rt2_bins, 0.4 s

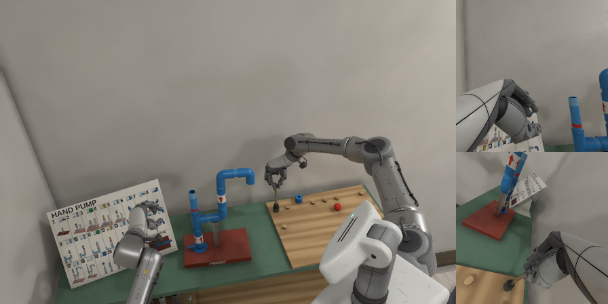R 772 -405 159, 0 0 -100, 70 72 0, 0, tips 17 41 134, 26 55 136, 7 60 136, -11 44 66. L 794 119 303, 33 -69 -65, -81 15 -57, 22, tips 15 -32 134, 25 -70 136, 6 -69 135, -11 -44 71. Base. Camera -209 504 1300, 67 -46 -58, -60 -80 -6

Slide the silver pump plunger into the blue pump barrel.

0 129 135 176 128 128 131 255 128 128 128 128 128 128 128 128 128 128 128 128 128 128 128 128 128 128 202 128 128 128 128 128 128 128 128 128 128 128 128 128 128 128
